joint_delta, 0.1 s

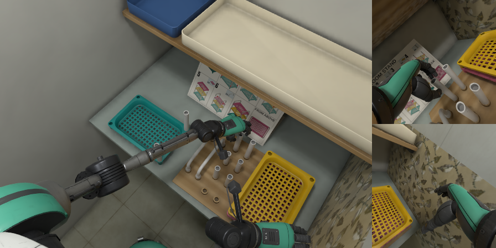R joints 12 13 -37 125 -42 -111 70, 420 -168 323, 30 -19 -94, 56 -76 33, 96, tips 15 -12 123, 21 106 124, 4 106 125, -13 107 122, -28 104 102. L joints 40 10 -30 46 40 -23 -15, 673 120 142, 32 -12 -94, -88 33 -35, 36, tips 15 -20 124, 24 -71 125, 6 -71 125, -10 -40 66, -21 -39 60. Torso joints 415. Camera 170 -72 1094, 36 34 -87, 68 -73 0

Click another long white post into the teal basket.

R502501500500500500500500t500500500i500500500m500500500r500500500 L521484486436546533455492t500496500i500505500m500505500r500500500l500500500
